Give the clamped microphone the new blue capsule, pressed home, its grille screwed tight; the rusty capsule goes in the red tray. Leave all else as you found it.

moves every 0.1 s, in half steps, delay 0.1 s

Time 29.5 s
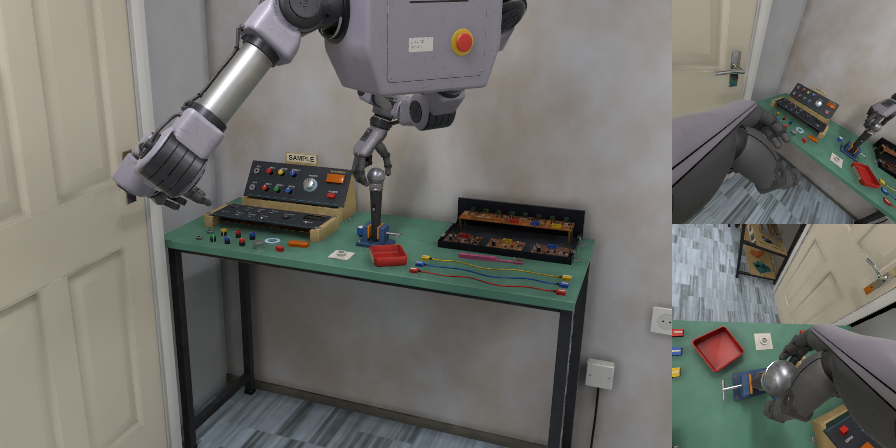C518 R525633765526596506406527478061t515509624i524584625m505585625r489540566l473537559e557576695 L419620666573557538546500411039t515480624i523426625m505426625r489460566l473462560e430572555

R500500504501620502500
R502500504501620502500
R503500503500618500500
R503500503500618500500
R503500501502618499500
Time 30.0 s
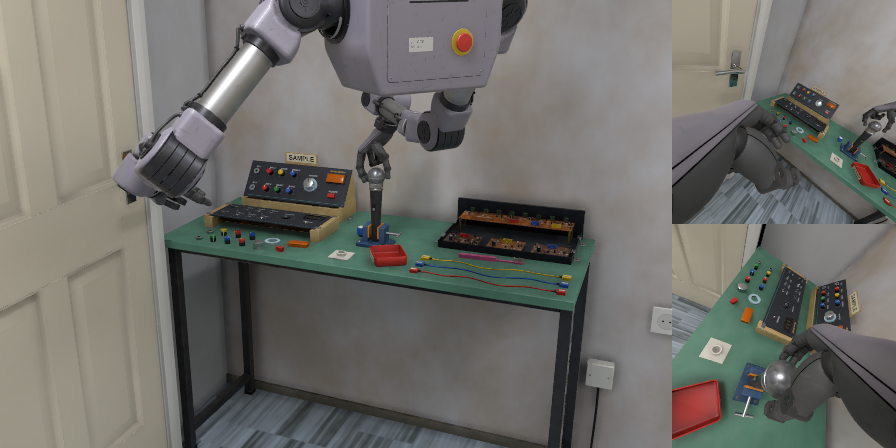C518 R525633765516597480437526573061t515509624i524585625m505585625r489540566l473537559e558585682 L419620666573557538546500411039t515480624i523426625m505426625r489460566l473462560e430572555

R503502501502618499500
R503502501500620500500
R504502500499616498500
R504500498499620498500
R504500498499620498500
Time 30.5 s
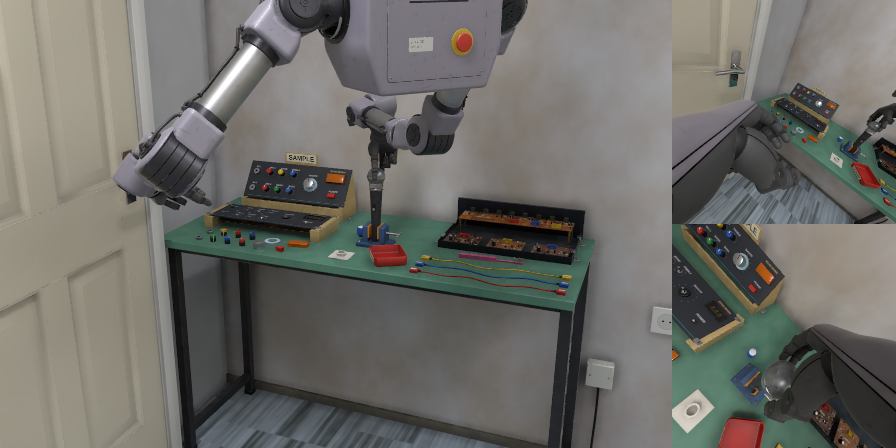C518 R525633765489597476537526589061t515509624i524585625m505585625r489540566l473537559e550585678 L419620666573557538546500411039t515480624i523426625m505426625r489460566l473462560e430572555

R503500497499618498500
R503500497499618498500
R500500496499618498500t500502500i500498500m500498500
R500498496499620498500t500505500i500495500m500495500
R500498496499616498500
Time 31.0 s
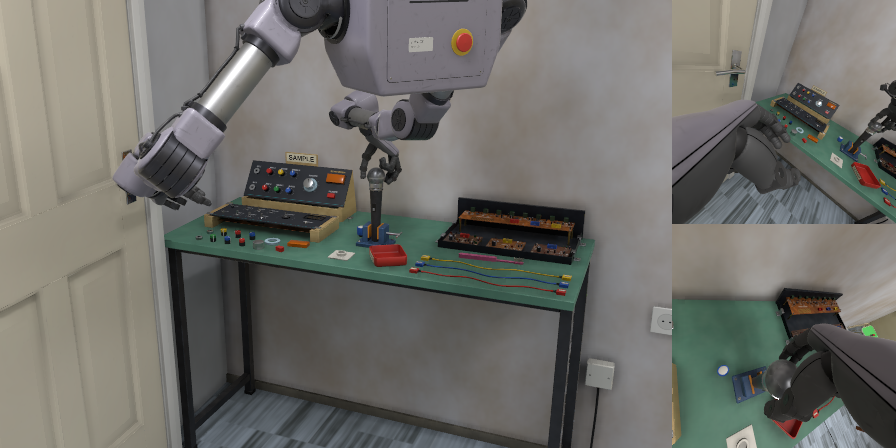C518 R525633765474596499596526508057t515511625i524582625m505583625r489540566l473537559e542576687 L419620666573557538546500411039t515480624i523426625m505426625r489460566l473462560e430572555

R501498497497596499500t500504500i500495500m500495500
R501500497497572499500t500504500i500495500m500495500
R501500497499540498500t500504500i500495500m500495500
R499500498500508500500t500504500i500495500m500495500
R500500500500470500500t501500500i500499500m500500501
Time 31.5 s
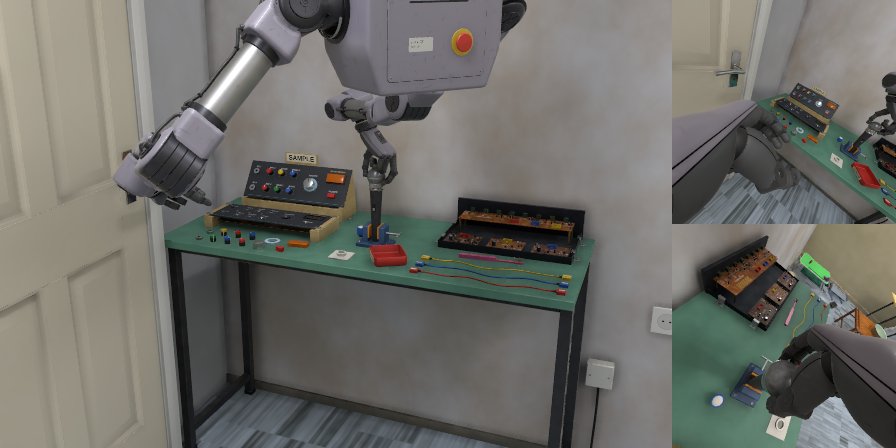C518 R525633765477597511587525458046t515515625i523577626m505576625r489540566l473537559e541569694 L419620666573557538546500411039t515480624i523426625m505426625r489460566l473462560e430572555

R501500502500440500500t501507499i500497499m500498499r500500499l500500499
R500500504500412500500t501514498i500493499m500495498r500500497l500500497
R500500504500392500500t500518497i499491499m500492498
R500498504500386500500r500500497l500500497
R498498505500386500500t500517497i499490498m500491498r500500497l500500498
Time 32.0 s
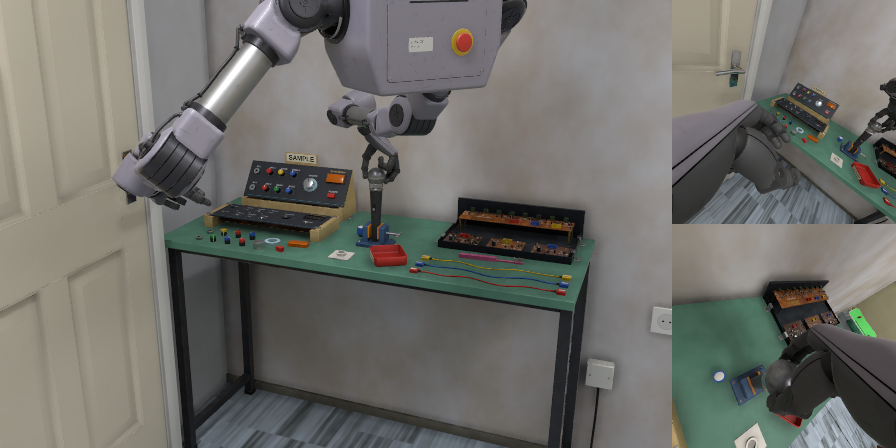C518 R525633765476597491590526534043t515517624i523576626m505575625r489540563l473537556e544578684 L419620666573557538546500411039t515480624i523426625m505426625r489460566l473462560e430572555

R497500503500386500500l500500498
R497500503501384502500r500500497l500500498
R497498503501384502500l500501498
R496498502500382500500r500501497l500501498
R496498502500384500500
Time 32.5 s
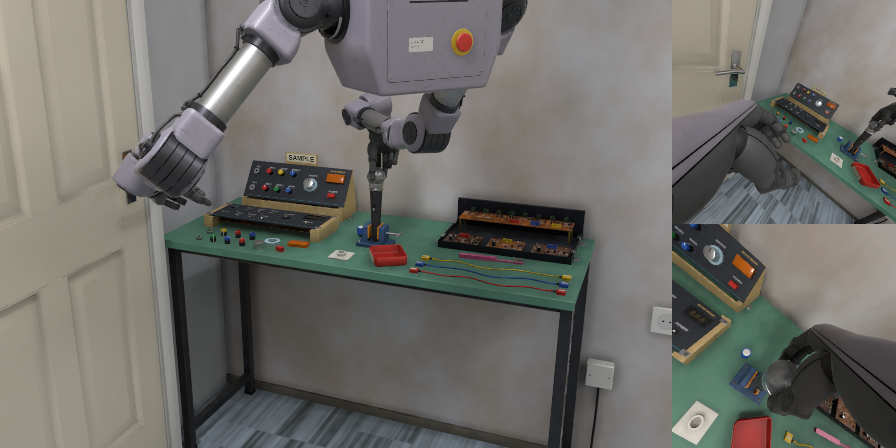C518 R525633765496597474515526595043t514517624i523575625m505575625r488541559l473538553e552585678 L419620666573557538546500411039t515480624i523426625m505426625r489460566l473462560e430572555

R496498500500384500500
R496498500501384502500t502518497r500501498l500501499
R496498500499384503500
R497498497498384501500
R497498497500384500500r500501499l500501499
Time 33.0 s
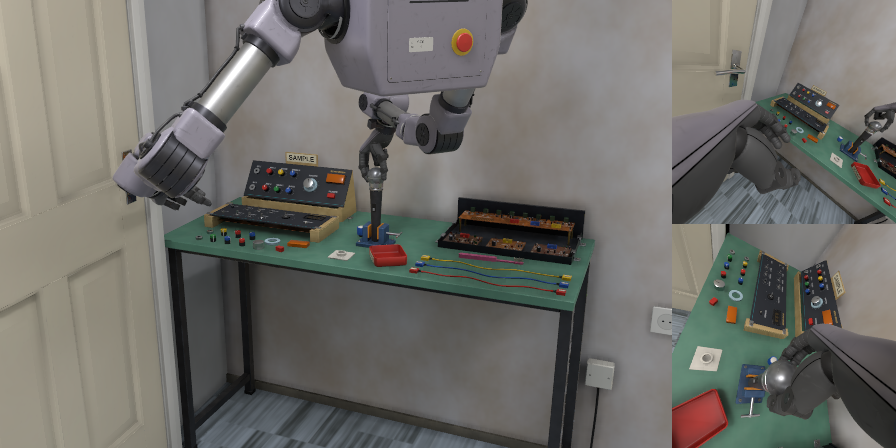C518 R525633765521596484424526559043t515517624i523575625m505575625r488542556l472539552e559584684 L419620666573557538546500411039t515480624i523426625m505426625r489460566l473462560e430572555

R497498497499384503500
R498498496498384501500
R498498496498384501500
R500498496498388501500
R500498496498404501500
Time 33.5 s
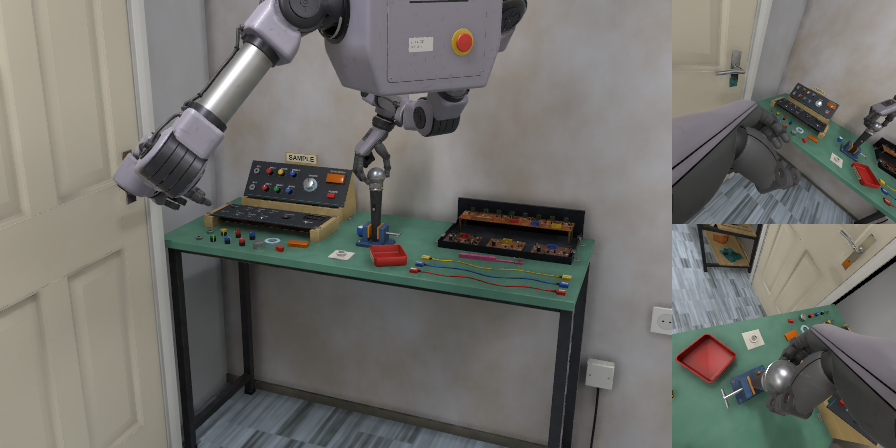C518 R525633765524597510411526463043t515517624i523575625m505575625r488543555l472540551e556575696 L419620666573557538546500411039t515480624i523426625m505426625r489460566l473462560e430572555

R501498497500428500500
R499498498500460500500
hold
hold
hold
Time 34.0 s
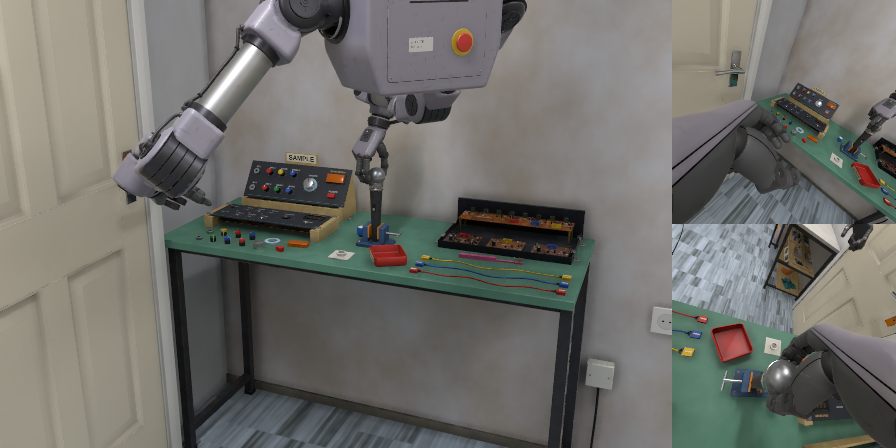C518 R525633765519597517428526436043t515517624i523575625m505575625r488543555l472540551e553571700 L419620666573557538546500411039t515480624i523426625m505426625r489460566l473462560e430572555

hold
R500498500500492500500t500518497
R500498500500482500500
R499498498498464501500
R499498498498450501500
R499496498500444500500
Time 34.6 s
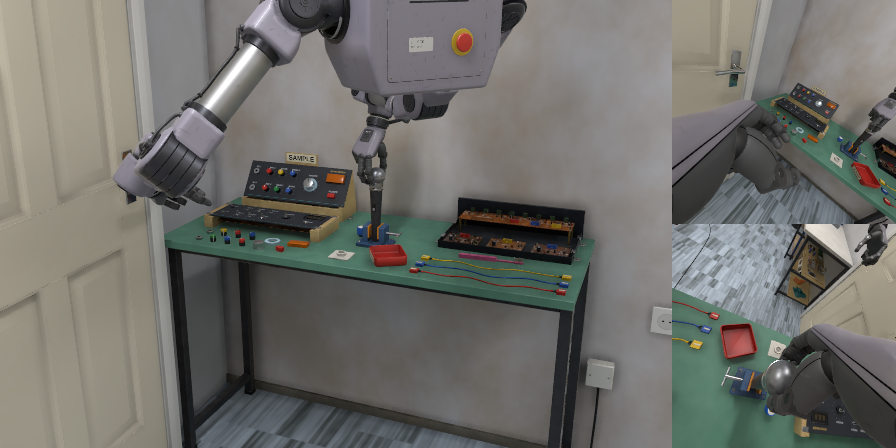C518 R525633765514597521446525420043t514517624i523575625m505575625r488543555l472540551e550567702 L419620666573557538546500411039t515480624i523426625m505426625r489460566l473462560e430572555

R502494499500446500500
R502490499500458500500
R500482500500472500500
R502466499
R500452500499502498500
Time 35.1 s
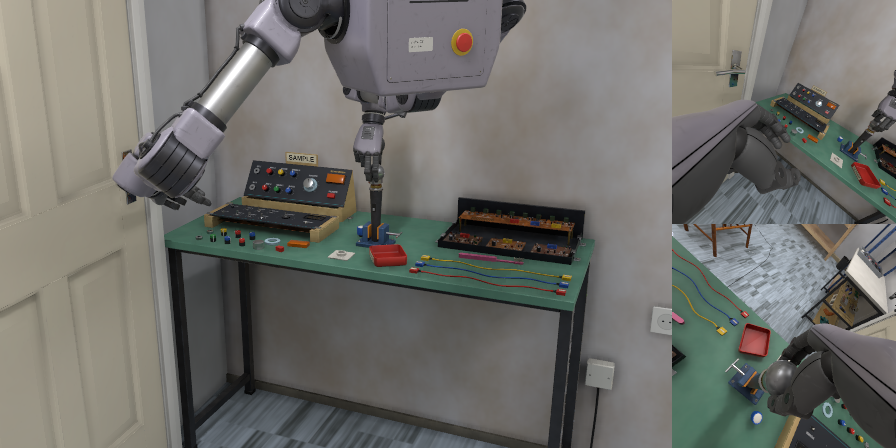C518 R525628765506597525474526407043t514517624i523575625m505575625r488543555l472540551e547565702 L419620666573557538546500411039t515480624i523426625m505426625r489460566l473462560e430572555

R500456500
R500468500500506500500
R501484497
hold
R500500500
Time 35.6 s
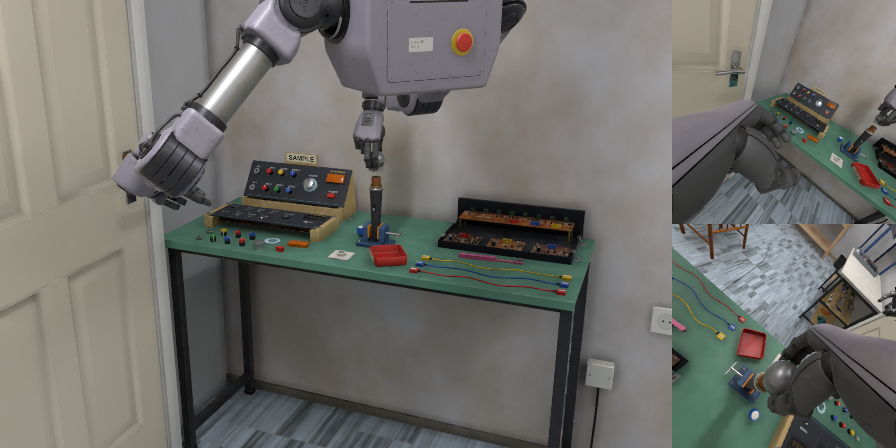C518 R525621765508597525471526408043t514517624i523575625m505575625r488543555l472540551e548566701 L419620666573557538546500411039t515480624i523426625m505426625r489460566l473462560e430572555

hold
hold
B502499495
B505499485
Rt503518497i499491499 B509498473
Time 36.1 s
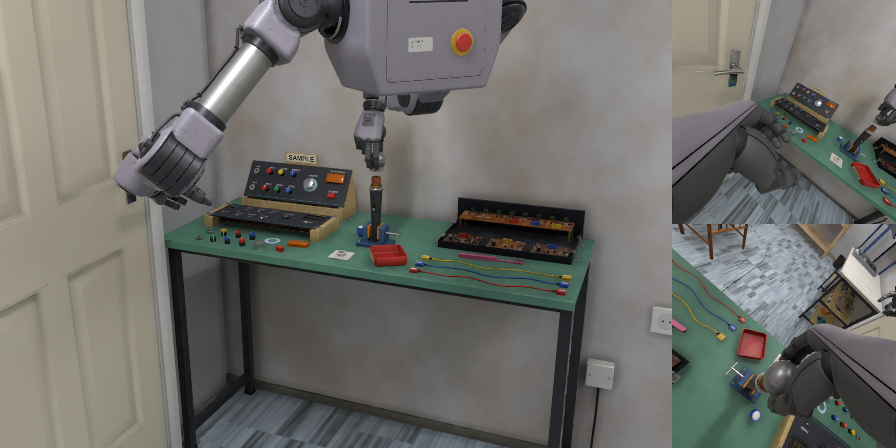C518 R527621765508597524469526408043t514517624i523575625m505575625r488543555l472540551e550566702 L420620669573557537545500411039t515480624i523426625m505426625r489460566l473462560e429572558

B513497462
B516496451
B519495442
B522495435
B524494429
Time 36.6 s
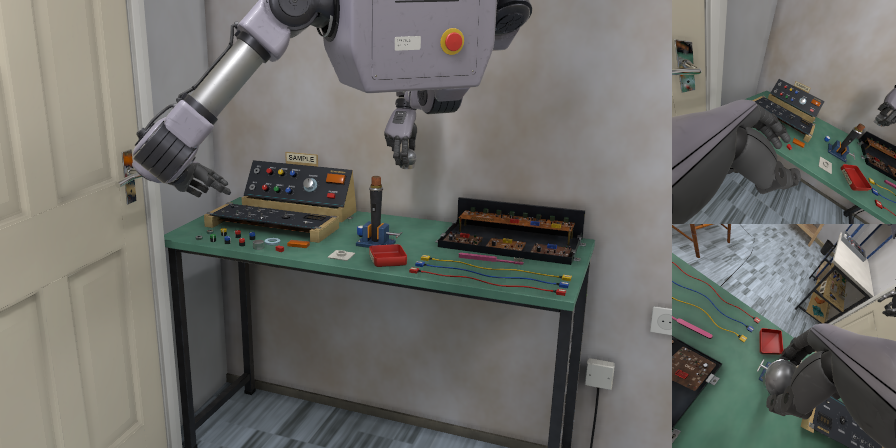C518 R555621773512597523453526416043t515517624i523575625m505575625r488543555l472540551e565566707 L432620698579557522527500404039t515480624i523426625m505426625r489460566l473462560e420572587

B525494424
B526493421
B527493419
B527493420
B525493422
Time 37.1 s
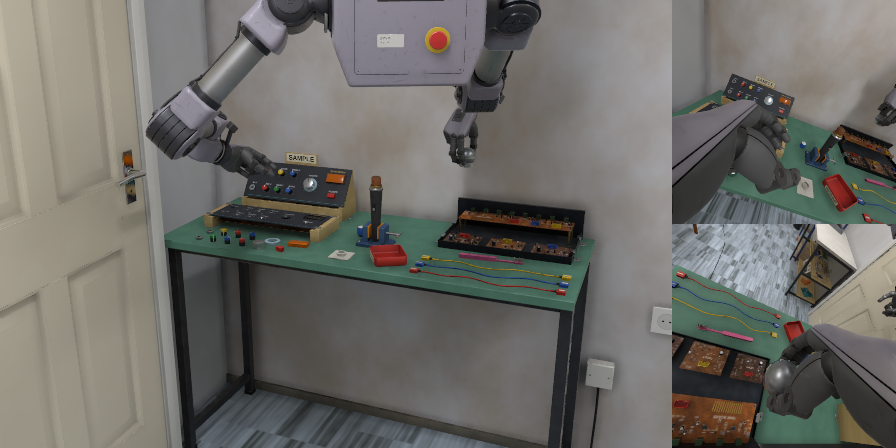C518 R600621774518597518430526433043t515517624i523575625m505575625r488543555l472540551e590566708 L460620738582557499498500400039t515480624i523426625m505426625r489460566l473462560e417572635

B524494427
B523494430
B521495436
B518496445
R499502497498500499500 B515497454
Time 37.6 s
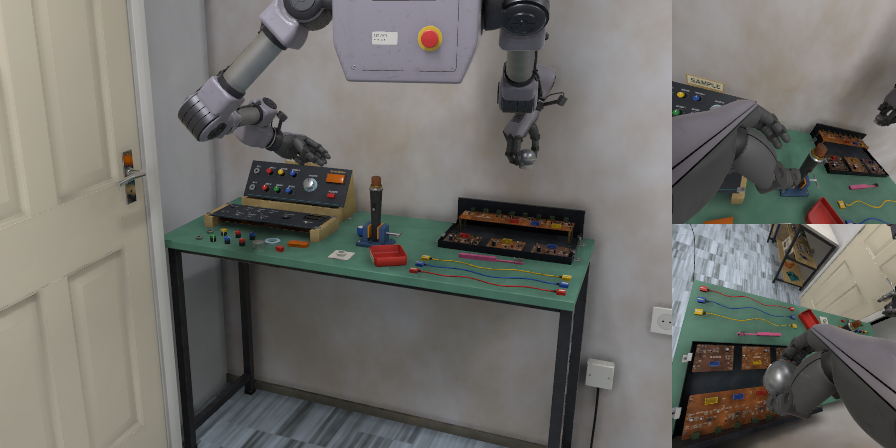C518 R637621765522597513416526452043t515517624i523575625m505575625r488543555l472540551e611566703 L492620764579557478474500403039t515480624i523426625m505426625r489460566l473462560e425572675

B512497464
B508498475
Rt501518497 B505499486
hold
hold
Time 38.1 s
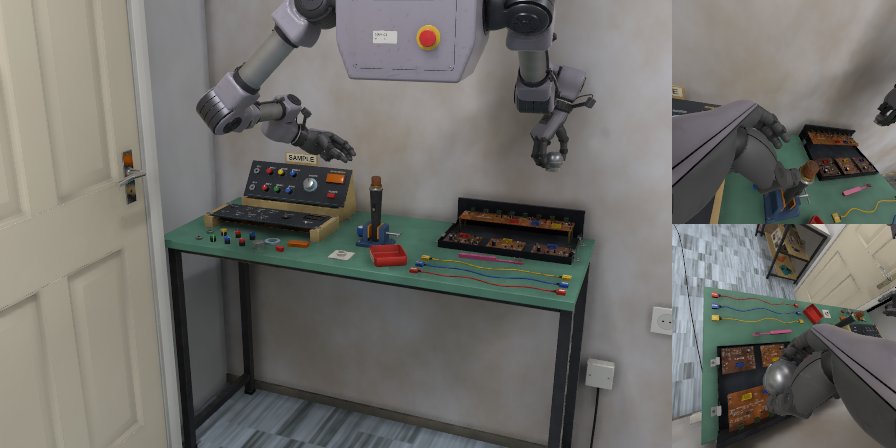C518 R648621760523597511413526459043t515517624i523575625m505575625r488543555l472540551e617566700 L504620771577557472466500406039t515480624i523426625m505426625r489460566l473462560e430572688

hold
hold
hold
L507504498501502503500
L517508495502502505500
L530516491504502508500
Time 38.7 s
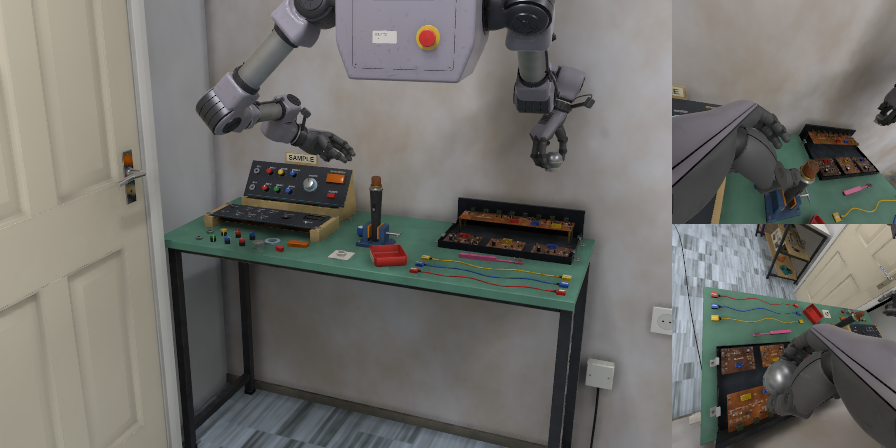C518 R648621760523597511413526459043t515517624i523575625m505575625r488543555l472540551e617566701 L505621770576558472465500406039t515480624i523426625m505426625r489460566l473462560e431574687

L542522489504504512500
L548526489506502515500
L548528491506500513500
L541530491505500510500
L536528493502498507500
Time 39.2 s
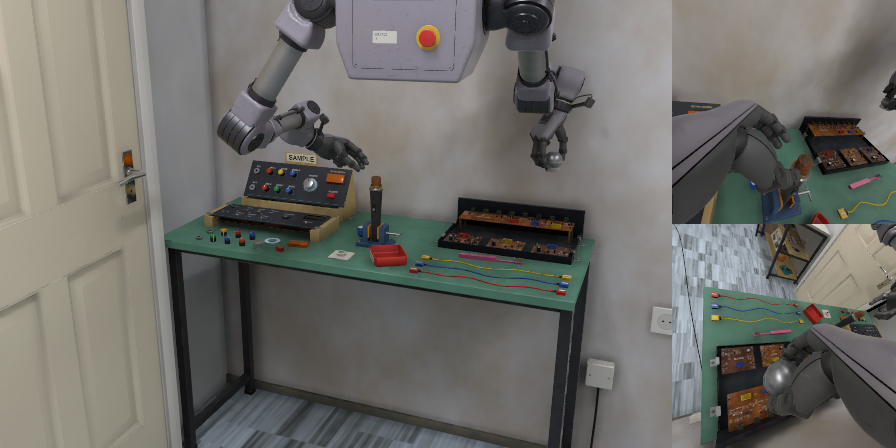C518 R648621760524597511413526459043t515517624i523575625m505575625r488543555l472540551e617566701 L517628768569568474464500407039t515480624i523426625m505426625r489460566l473462560e448587681

L532530492501498504500
L529530489
L522524491
L515516494
L510508497
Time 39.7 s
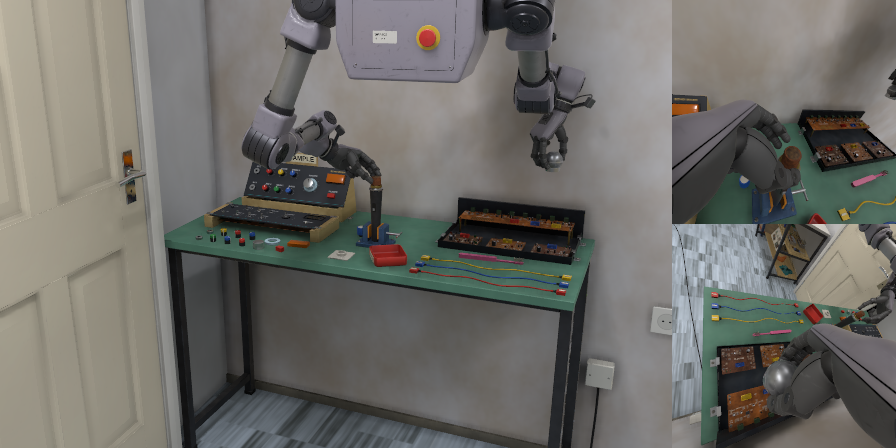C518 R648621760524597511413526459043t515517624i523575625m505575625r488543555l472540551e617566701 L523634766568569474465500406039t515480624i523426625m505426625r489460566l473462560e458592678

L503504499
hold
hold
hold
Lt500497500i500501500m500501500
Lt500494500i500505500m500504500
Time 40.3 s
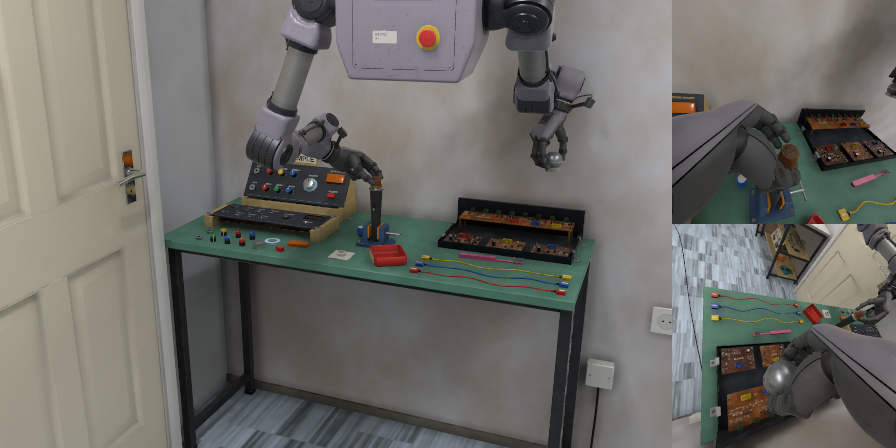C518 R648621760524597511413526459043t515517624i523575625m505575625r488543555l472540551e617566701 L524635766568569474465500406038t515480624i523426625m505426625r489460566l473462560e459592678

hold
Lt500495500i500505500m500504500
Lt500496500i500505500m500504500
Lt500496500i500505500m500504500
Lt500501500i500505500m500504500
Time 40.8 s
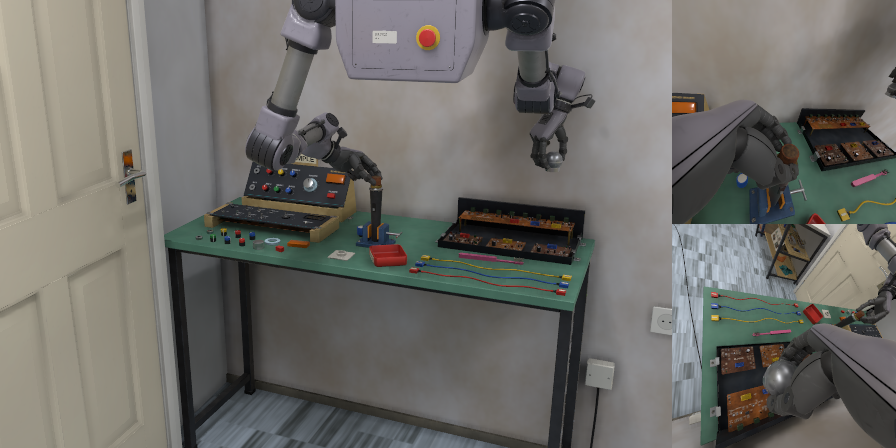C518 R648621760524597511413526459043t515517624i523575625m505575625r488543555l472540551e617566701 L524635765568569474465500406025t515473625i522434625m505433625r489460566l473462560e459592678

Li500501500m500504500
Lm500505500
Li500499500m500505500
Lt501482495i499510497m500507497r500500499l500500499
Lt502475492i499513496m500509495r500500497l500500497
Lt502478493i499511497
Lt502478493i499511497m500511495r500500497l500500497
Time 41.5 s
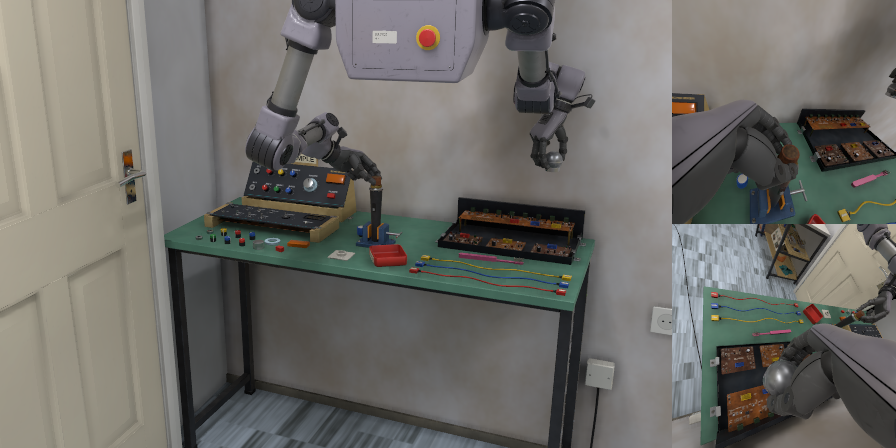C518 R648621760524597511413526459043t515517624i523575625m505575625r488543555l472540551e617566701 L524635766568569475465500406021t515472624i522436625m505436625r489460564l473462558e459592678

L502498501499500502500i499512496m500512495r500500497l500500498
L502492501497500503500t503477492l500500498
L502486501493500502500t503475492i499513496m500512495r500499497l500499498
L502482501490502503500t504474491m500513494
L500476500490502503500i499514495m500514494
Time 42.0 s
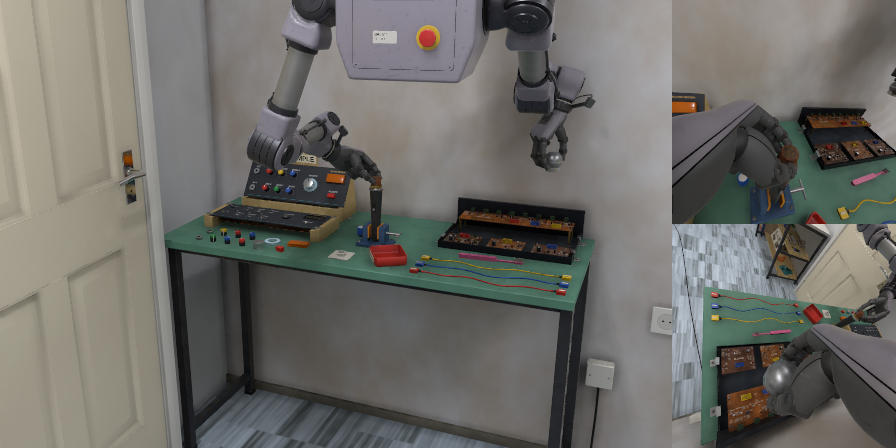C518 R648621760524597511413526459043t515517624i523575625m505575625r488543555l472540551e617566701 L524634766566570472465496406020t513471624i522436625m505436625r489459560l473462554e460592679

Lt507474490i499516494r500499499l500499499
L500494500t506473489i499517494
Lt505471489r500499499l500499499
Lt505470488i499517494m500514494r500499499l500500499
L500498500i499518494r500499498l500500498
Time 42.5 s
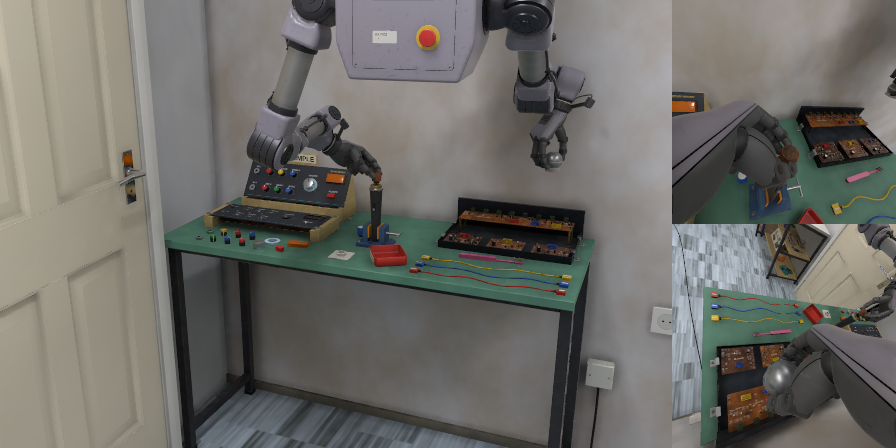C518 R648621760524597511413526459043t515517624i523575625m505575625r488543555l472540551e617566701 L524632765565569470464493407019t515471624i522436625m505437625r488458558l472460553e459592679

L499490497t504473490i499516495m500512495l500499498
L496482492502500501500t504476491i499515495m500511495
L494480475508504501500t504477492i499514495m500510496r500500499
L492484451513506500500t504478493
L495496424516502497500t504479493i499513495m500509496
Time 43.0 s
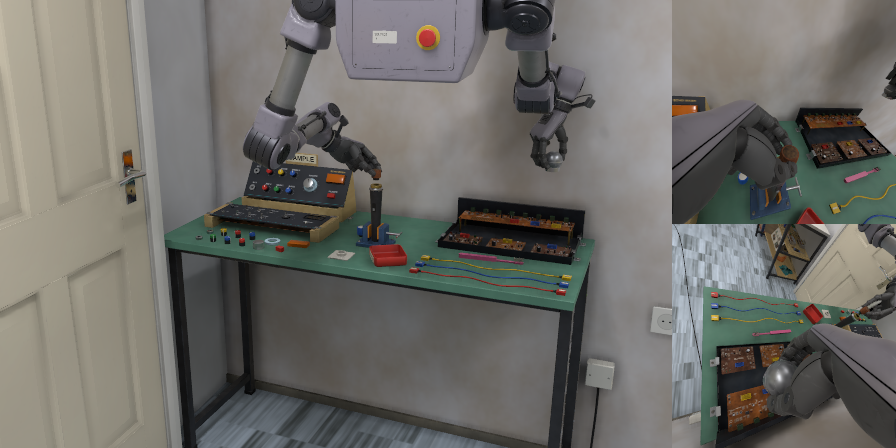C518 R648621760523597511413526459043t515517624i523575625m505575625r488543555l472540551e617566701 L523628762564571471463496407019t515471624i522436626m505437625r488457556l472460551e454590674

L500510409517498495500t503480494i499513496
L506534409511490493500t503479493
L510556423503480491500t503480494m500508497
L512578434499474491500t503481494m500507497
L512590447496472494500
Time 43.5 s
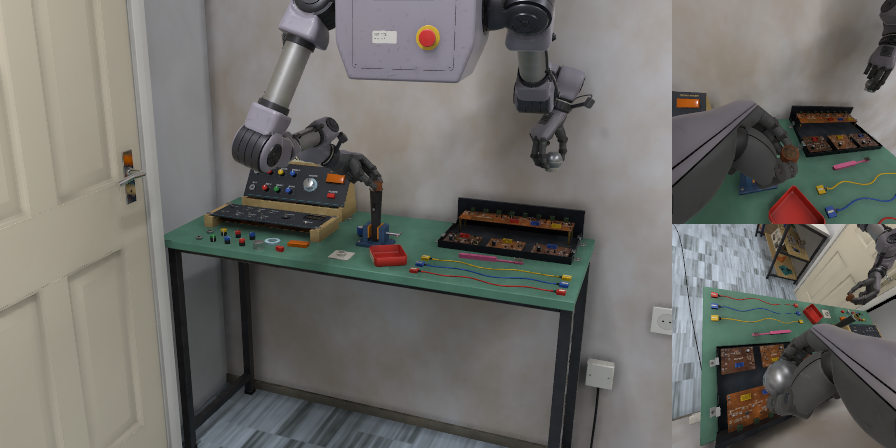C518 R648621760523597511413526459043t515517624i523575625m505575625r488543555l472540551e617566701 L524636741570569485472507404019t515471624i522436626m505438625r488457556l472460551e459587647

L515596457492472497500i499512496
L517596464492474499500t502480494i499513496m500508497
L518586472493478502500t503477492i499515495m500509496
L515570482494484504500t503474491i499516494m500510496
L510548489496490505500t504473490m500511495
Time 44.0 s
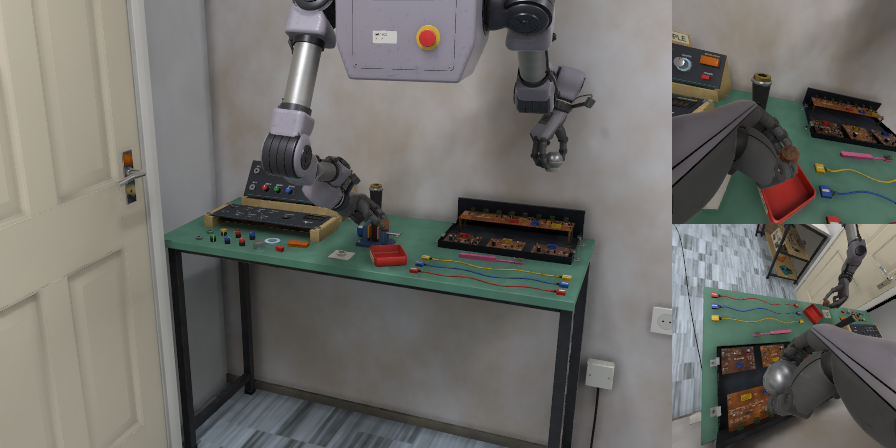C518 R648621760524597511413526459043t515517624i523575625m505575625r488543555l472540551e617566701 L528660731573568497495501400019t515471624i522436626m505438625r488457556l472460551e475589639

L506530494i499516494
L503514497499498502500t504476492i499514495m500509496
Lt503481494i499512496m500507497
hold
Lm500507498
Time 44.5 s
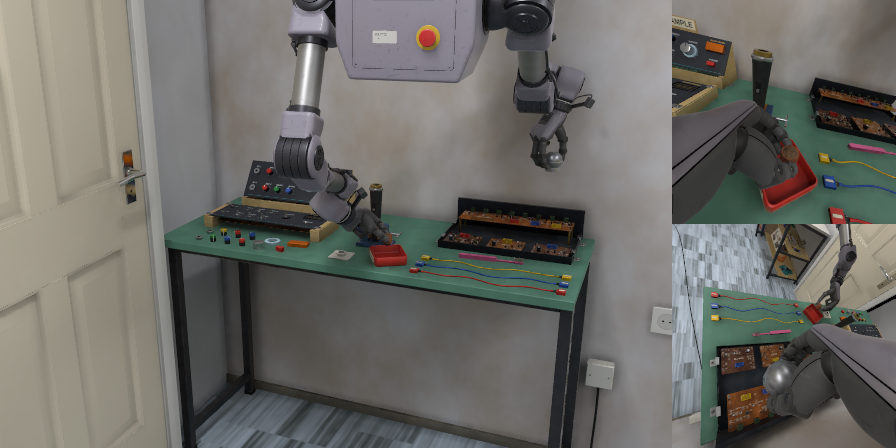C518 R648621760524597511413526459043t515517624i523575625m505575625r488543555l472540551e617566701 L530666730572569499499500400019t515472624i522436625m505438625r488457556l472460551e478589639

hold
L500508500
L500518500
L499532502
L499540502
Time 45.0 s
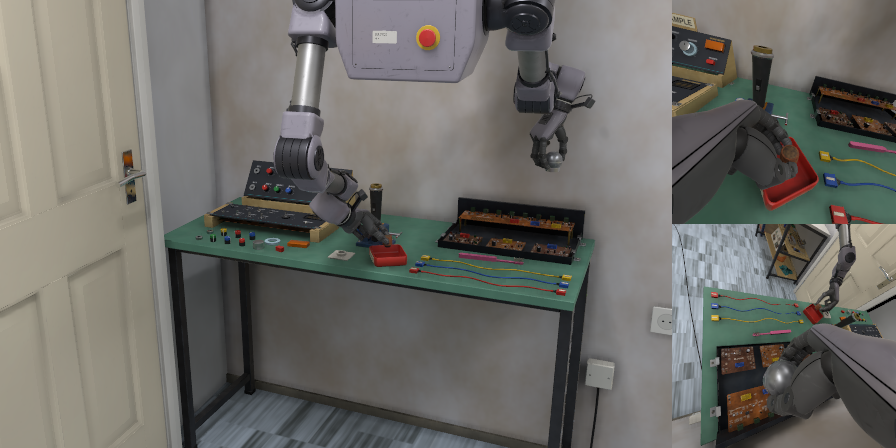C518 R648621760524597511413526459043t515517624i523575625m505575625r488543555l472540551e617566701 L530668730572569499498500400019t515471624i522436625m505438625r488457556l472460551e478590642

L499540502
L500534500t502486496i499510497m500505498
L500528500t501495499i500503499m500502499
L498520499t500501500i500499500m500499500
L498510499
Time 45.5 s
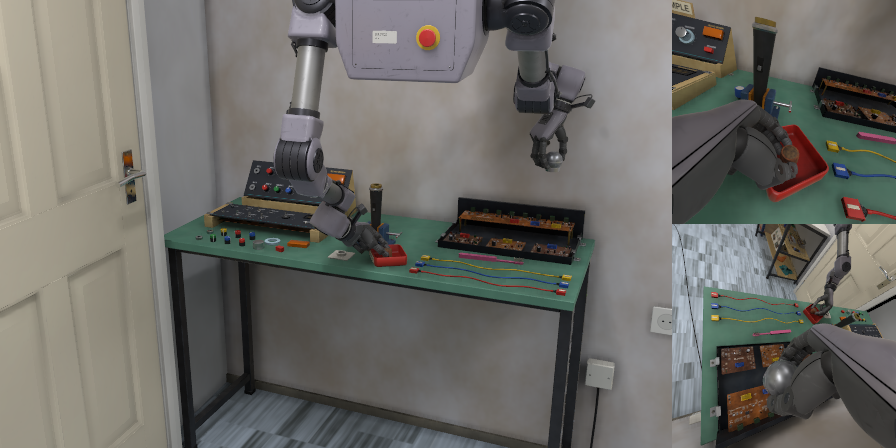C518 R648621760524597511413526459043t515517624i523575625m505575625r488543555l472540551e617566701 L529678730572569499499500400021t516473624i522435625m505438625r488457556l472460551e477592647

Lt499500500i500499500m500498500
Lt499501500
Lt500503500i500497500m500497500
Lt500505500i500495500m500494500r500502502l500501502
Lt500503500i500496500r500501505l501502505
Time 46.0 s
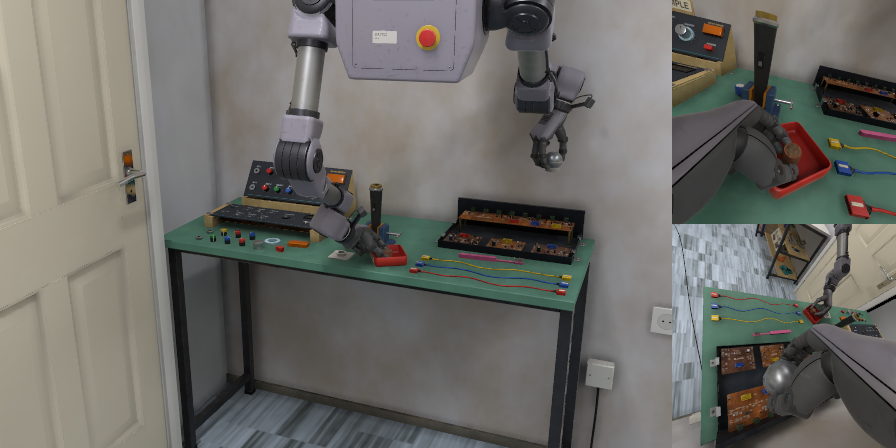C518 R648621760523597511413526459043t515517624i523575625m505575625r488543555l472540551e617566701 L529678730572569499498500400027t515475624i522432626m505435625r488457556l472460551e477592647

L500496500t500501500m500496500r500501505l501503506
L500486500r500501506l500502505
L497470503500502500500r500501505l500500504
L487452506503506503500r500501504l500500502
L471444515506512506500t500503500i500497500m500497500
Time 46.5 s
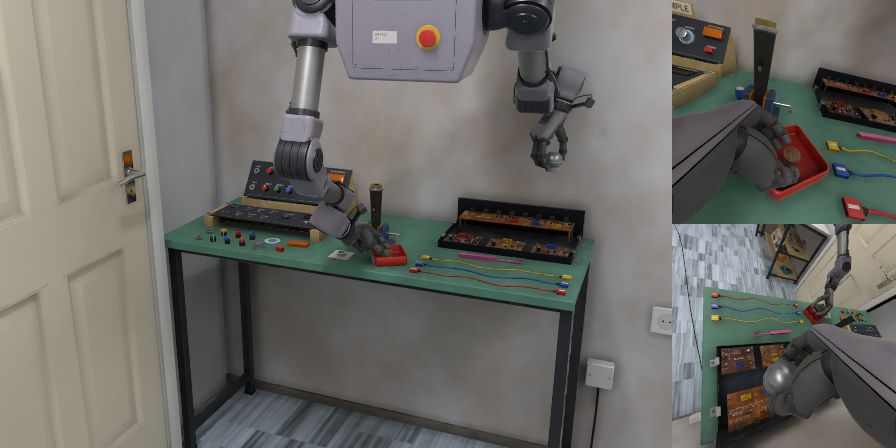C518 R648621760524597511413526459043t515517624i523575625m505575625r488543555l472540551e617566701 L529674730572570498497500400033t515477624i523429626m505429625r489460564l473462559e476591644

L454446529509522510500m500496500r500500501
L440456545512530515500m500497500r500500501
L432462563513536517500
L433470576511536518500
L438480588507528517500
